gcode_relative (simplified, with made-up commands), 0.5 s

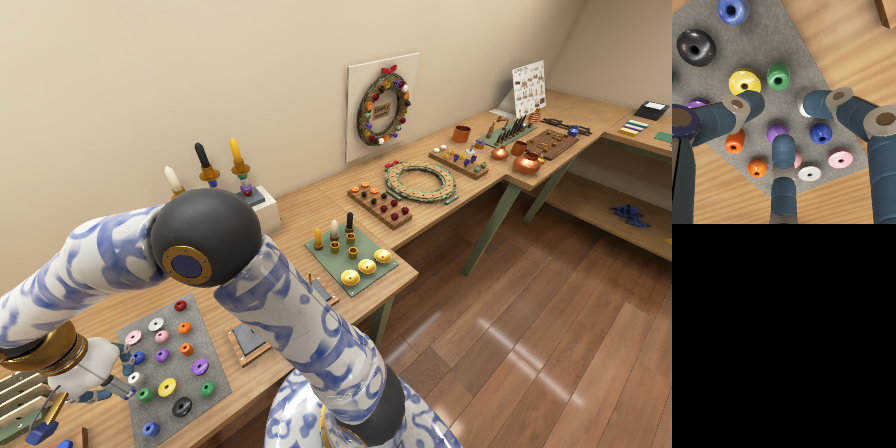R 379 346 106, 1 1 -100, 88 47 1, 32, tips 0 -24 147, 21 12 147, -21 12 147. Base. Camera 6 102 682, 58 -43 -69, -60 -80 0

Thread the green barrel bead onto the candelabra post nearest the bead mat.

G91 G1 X0.5 Y-2.8 Z-56.5 A0.0 B0.0 C0.0 S31.8
